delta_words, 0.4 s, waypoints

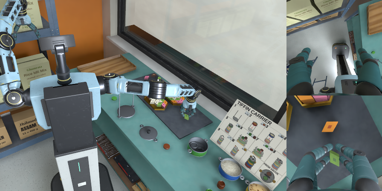R 370 1031 1126, 1 99 14, 100 0 -4, 4, tips 19 -10 130, 19 10 130, -19 20 131, -19 -19 131. L -657 645 1309, 0 100 0, 94 0 35, 112, tips 19 66 131, 19 -66 131, -19 -66 131, -19 66 131. Base. Camera 1083, 5 62 78, 100 -8 0

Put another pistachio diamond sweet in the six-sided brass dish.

R left 63 up 17 away 31 ccw 12 close 4t500500500i500500500m500496499r500503499 L right 0 tipaway 0
